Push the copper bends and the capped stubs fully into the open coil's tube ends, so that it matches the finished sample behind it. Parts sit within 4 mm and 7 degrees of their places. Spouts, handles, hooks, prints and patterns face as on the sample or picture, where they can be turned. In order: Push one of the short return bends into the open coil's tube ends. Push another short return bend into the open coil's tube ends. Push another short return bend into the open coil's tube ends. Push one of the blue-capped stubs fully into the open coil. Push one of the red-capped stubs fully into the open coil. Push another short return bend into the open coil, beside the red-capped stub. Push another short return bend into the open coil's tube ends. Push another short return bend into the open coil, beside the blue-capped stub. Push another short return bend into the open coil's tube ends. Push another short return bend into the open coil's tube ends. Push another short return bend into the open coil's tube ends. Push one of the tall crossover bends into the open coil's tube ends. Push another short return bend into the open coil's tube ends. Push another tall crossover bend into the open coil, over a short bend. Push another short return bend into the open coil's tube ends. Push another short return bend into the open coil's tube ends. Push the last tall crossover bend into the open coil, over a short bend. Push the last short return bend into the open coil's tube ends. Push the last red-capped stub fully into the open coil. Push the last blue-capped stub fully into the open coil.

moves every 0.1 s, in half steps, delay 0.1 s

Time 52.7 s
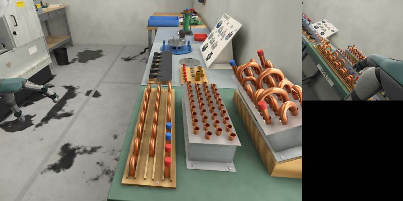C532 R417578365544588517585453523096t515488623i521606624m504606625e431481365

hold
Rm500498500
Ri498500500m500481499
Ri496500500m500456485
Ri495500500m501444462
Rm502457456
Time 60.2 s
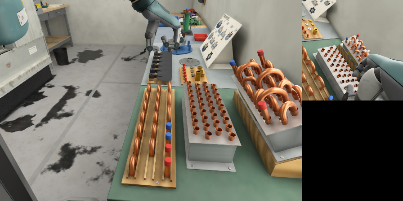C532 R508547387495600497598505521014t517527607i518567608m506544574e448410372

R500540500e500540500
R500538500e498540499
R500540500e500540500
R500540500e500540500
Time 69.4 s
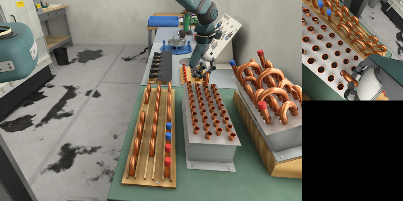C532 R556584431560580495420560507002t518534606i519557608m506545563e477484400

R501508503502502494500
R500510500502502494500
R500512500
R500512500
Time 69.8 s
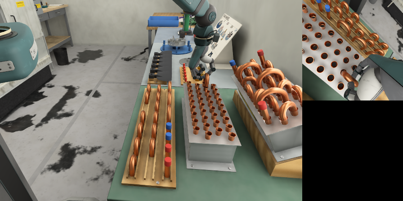C532 R556586431562578495423563510002t518534606i519557608m506545563e477484401

R500510500
hold
R500504500
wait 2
R500506500
R500510500
R500518500
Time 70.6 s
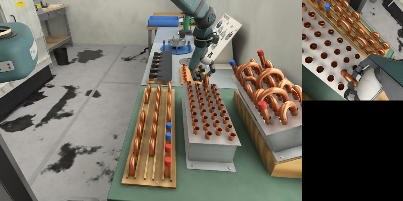C532 R556587431563578495423563510002t518534606i519557608m506545563e477485401

R498526499
R500532500
R500530500
R498526499
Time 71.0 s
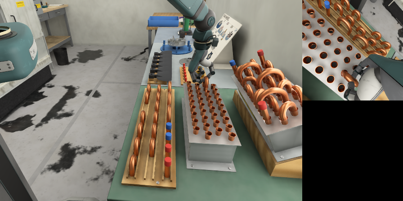C532 R556590431563578495423563510002t518534605i519557607m506545563e478487401

R498526499
hold
R498526499
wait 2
R500520500t501510496i501490495
R500514500t500500501i500499500
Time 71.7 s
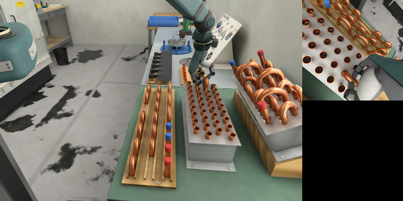C532 R556590431563578495423563510002t518534605i519556607m506545563e478487401

R502508501t500498501i500502500
R502504501t500496500i500503500
R502502501t500493500i500508500m500499503
R498498499t499493500i499508500m500500506
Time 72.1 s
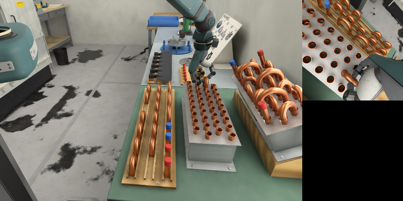C532 R557590432562578495423563509007t518531606i519559607m506545563e478487401

R491490501t499496501m500500506
R486482503t499501501i499502501m500500506
R481478503m500499505
R480480502t500502500m500499504
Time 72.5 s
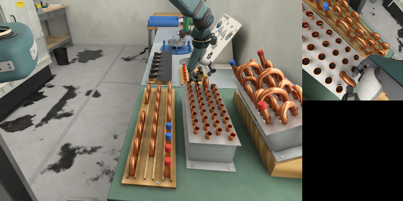C532 R554587432563578495423563509014t517526606i518567608m506544570e477484401

R471486507m500500503
R458494517499500502500t500499500i500501500
R436500529m500500501
R412502539499500502500
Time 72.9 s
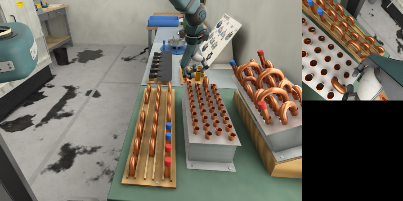C532 R546585434562578495422562509013t517527606i517567608m506544574e474476402

R396500545
R388504548499498502500
R388518548498498504500
R388536548
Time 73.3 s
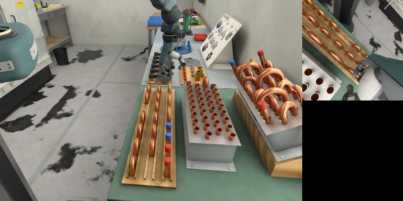C532 R524586444561579495422562509014t517527606i517567608m506543574e465466409

R391558547
R396570545499500502500
R413570537
R434558528499498502500
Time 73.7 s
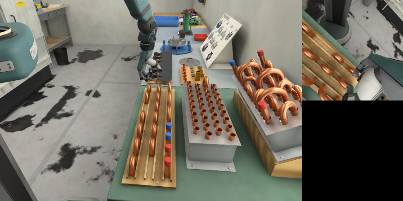C532 R500599454560580495421561508014t517527606i517567608m506543574e457467419

R461536516
R483516508
hold
hold
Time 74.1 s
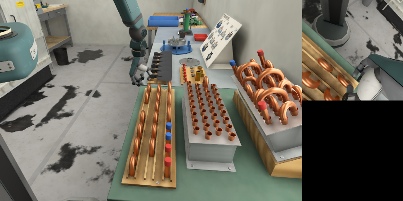C532 R493606458560580495421560507014t517527606i517567608m506543574e454472425

hold
R503504499
R506510496
R512518497
R519524497t501505500i501495500
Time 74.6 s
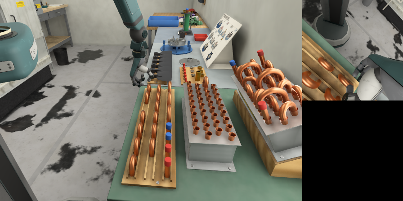C532 R494607457560580495421560507014t517527606i517567608m506543574e454473425

R516522498
R510514498i500495500
R503504499500500500500t500502500i500495500
R500500500i500495500
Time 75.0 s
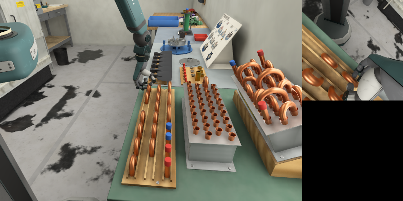C532 R497611457560580495421560507007t518531607i518562608m506543574e456478425

Rt500501500i501495500
Rt500503500i500499500
Rt500506497i501493496m500500499
Rt501513492i502487491m500500497
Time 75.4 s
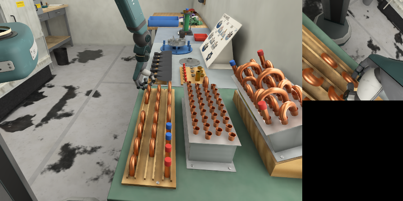C532 R497611457560580495421560507004t518532607i518559609m506543574e456478425

Rt502518488i504481487
Rt502517490i504483489m500500497
Rt502518490i504481489m500500497
Rm500500497
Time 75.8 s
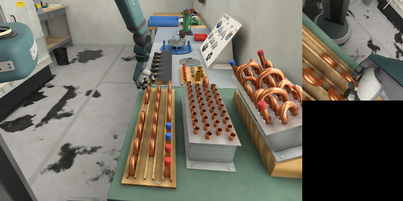C532 R497611457560580495421560507002t518534605i518558607m506543571e457478425

Rm500500497
R500494500i504482488m500500497
R501482498
R507456490500504500500m500500497
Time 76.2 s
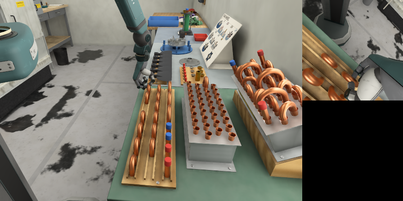C532 R497610457560580495421560507001t518534606i518557608m506544567e456477425

R518430479500508500500
R536410457500516500500
R551402435500526500500m500501498
R563418418500534500500
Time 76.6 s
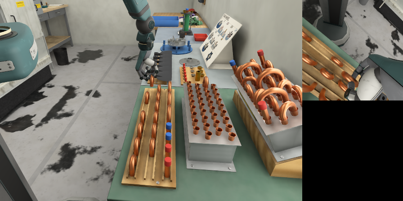C532 R502594450560580489422561515001t518534606i518557608m506544565e456466419

R571440409499538502500
R575468406499538502500
R577488405500538500500
R577496405500538500500
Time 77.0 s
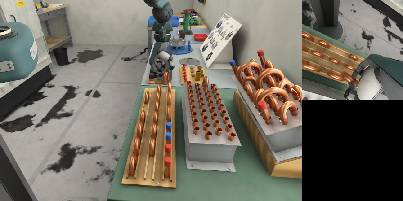C532 R518583429554580473429560536002t518534606i518557608m506545563e462457405

R575500406500538500500
R575500406500538500500
R577500406500538500500
R577500405500538500500
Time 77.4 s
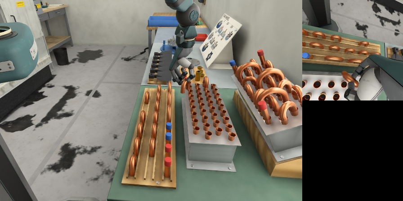C532 R534583408544580459442560555002t518534606i518557608m506545563e471461394

R575500406500536500500
R571498410501534498500
R565500419501532498500
R550504439500524500500
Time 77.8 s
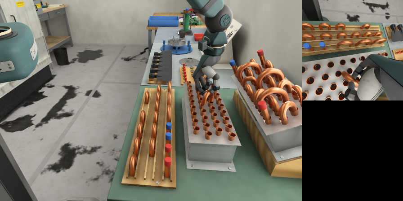C532 R550582387531580448459560568002t518534606i518557608m506545563e479469382

R532508459500516500500
R516506483501508498500
R504504495
hold
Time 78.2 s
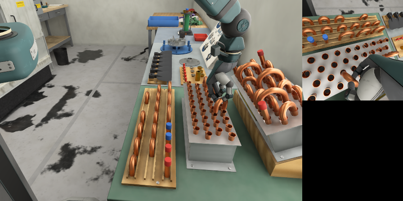C532 R556584380525580445466560572002t518534606i518557608m506545563e483476377

hold
R500500500500500500500
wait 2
R500500500500502500500
R500502500500504500500
R500508500500506500500
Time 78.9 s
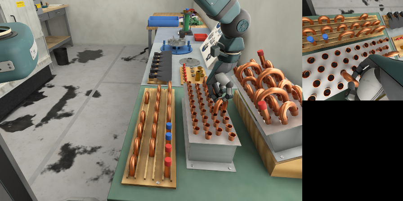C532 R556584379525580445467560573002t518534606i518557608m506545563e483476377

R500512500500506500500
R500514500
R498514499
hold
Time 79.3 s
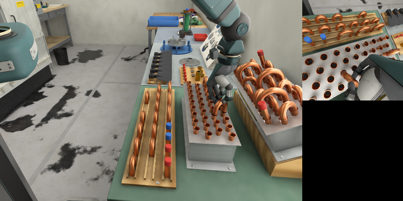C532 R556586379523580444469560574002t518534606i518557608m506545563e483478377

R500504500
Rt503518490i504482487
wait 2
R500506500
R499510502
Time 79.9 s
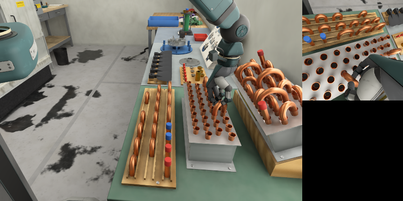C532 R556587379523580444469560574002t518534605i519557607m506545563e483478377

R499516502
R500522500
R500526500
R498530499
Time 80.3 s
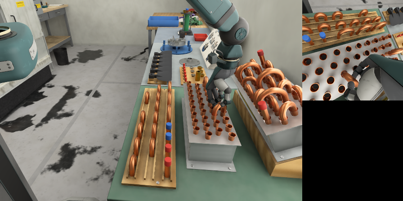C532 R556589379523580444470560574002t518534605i519557607m506545563e484480377

R498526499
R497526501
Ri503483490
hold
R498526499
hold
R498524499t501514494i502487493
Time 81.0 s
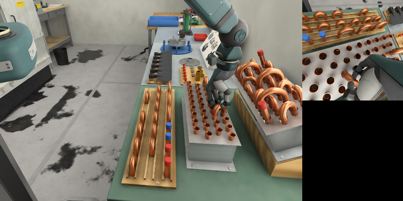C532 R556590379524580445470560574002t519534604i519556606m506545563e484481377

R498520499t500505498i500495498
R500514500t500499500i500501500
R500508500t500497501i500503500
R500504500t499495501i500504500
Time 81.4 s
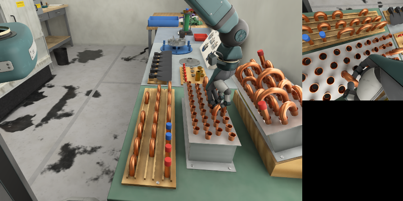C532 R556590379523580445469560574004t519533605i519558607m506545563e484481377

R500500500t499493502i499508500m500499505
R499498502t499493502i499507501m500500506
R497490507t499497501m500500506
R495482513t499502500m500500506
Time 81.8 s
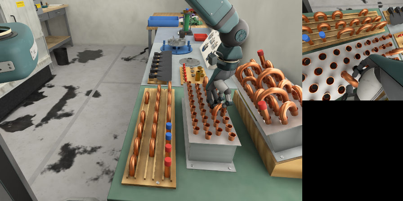C532 R556590380523580444469560574015t518525607i518565607m506544568e484480377

R494478515500502500500m500499505
R490478513500504500500
R480486500500514500500m500500502
R468494484500530500500t500499500i499501501
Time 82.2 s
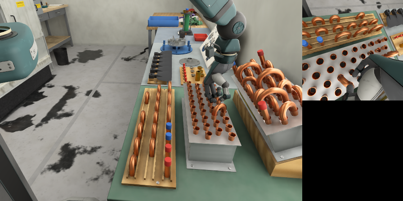C532 R553585383522580444471560575012t517527607i518566607m506543573e483476378

R443500465500554500500t500499500
R423500450500574500500i499501500
R409498442500586500500
R405500438500592500500
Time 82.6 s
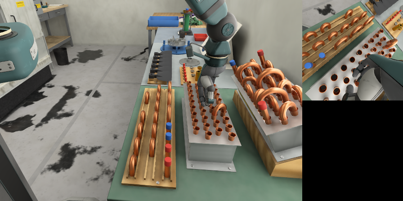C532 R539585374495580440507560580014t517527606i517567608m506544574e480467374

R404500435499594502500
R402500434499594502500
R400504434500596500500
R399510431500594500500
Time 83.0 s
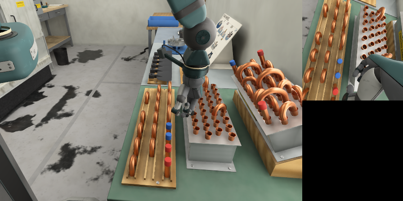C532 R516585360457580458558560556014t517527606i517567608m506544574e474455365

R401528432501592503500
R407550437501586503500
R424568448500570500500
R444572463500550500500
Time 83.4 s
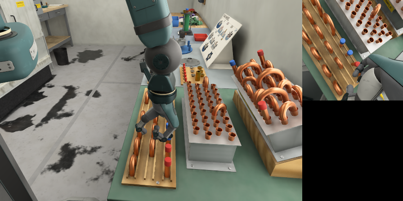C532 R494593347440580494580560508014t517527606i517567608m506544574e471451352

R467560480500528500500
R488542493500512500500
R498522499
R500508500
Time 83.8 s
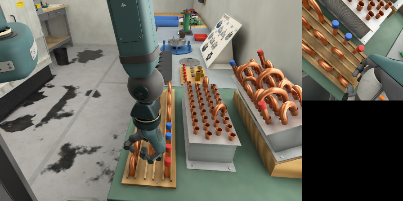C532 R488605344440580506579560492014t517527606i517567608m506544574e475460345

hold
R500500500
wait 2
R497504501
R493510501
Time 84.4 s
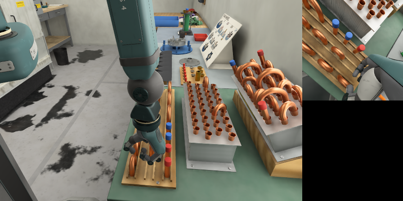C532 R488605344440580506580560493014t517527606i517567608m506544574e475460345

R487520501
R480526500t501505500i501495500
R482522501
R490512502i501495500
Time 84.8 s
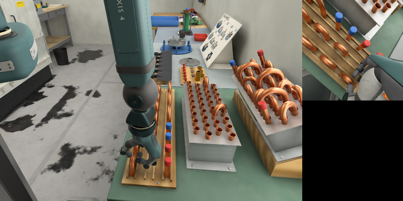C532 R485610344440580506579560493011t517529607i518565608m506544574e476463344

R495506502i500495500
Rt500501500i500495500
Rt500502500i500495500
Rt500498500i500499500
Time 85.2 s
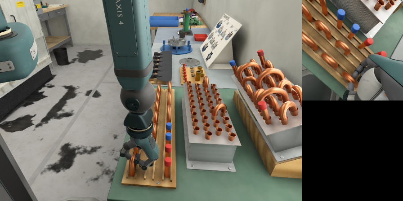C532 R484611344440580506580560493005t518532607i518559608m506544574e477465344

Rt500506496i501494496m500500499
Rt502514492i503487492m500500497
Rt502520489i504483488
Rt502517491i503484490m500500497
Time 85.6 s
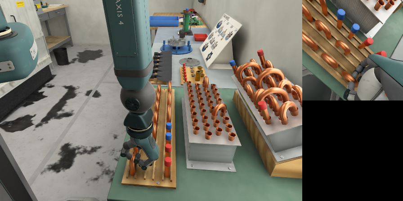C532 R484611344440580506580560493002t518534605i520558607m507544572e477465344

Rt502518491i502482489m500500497
Rm500500497
R501498498t502518490m500500497
R500492500m500500497
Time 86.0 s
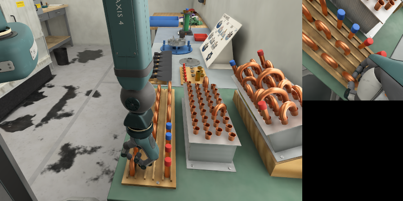C532 R484611344440580506580560493001t518534606i519558607m507544569e477465344

R502482501
R510456507500506500500m500500497
R522430516500518500500
R541412532500534500500
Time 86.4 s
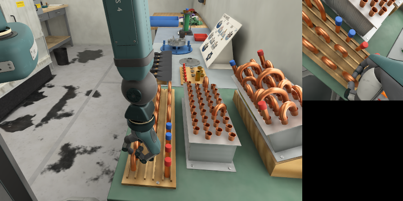C532 R486604345440580508579560490001t518535606i518558607m507544565e475460345

R560404549500552500500m500501498
R576418561500564500500
R587440567500572500500
R590468571501576503500
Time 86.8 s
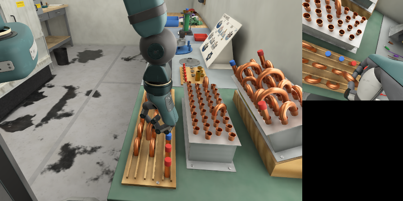C532 R500586357449580531569560459002t518535606i518558607m507545563e468447353

R589488572499578502500
R588498574500576500500
R585500575501576498500
R584500575500578500500
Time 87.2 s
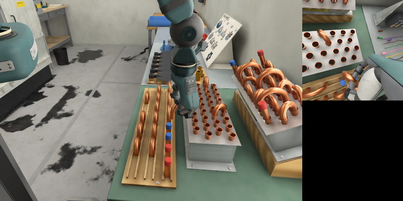C532 R520583374473580554535560428002t518535606i518558607m507545563e470449363

R585500575500578500500
R587500576501576498500
R585500577501576498500
R580500573500572500500
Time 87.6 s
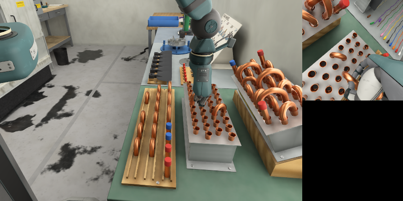C532 R540583392507580560490560421002t518535606i518558607m507545563e475458373

R573500568500566500500
R554504551501550498500
R536506533501534498500
R519506517501518498500
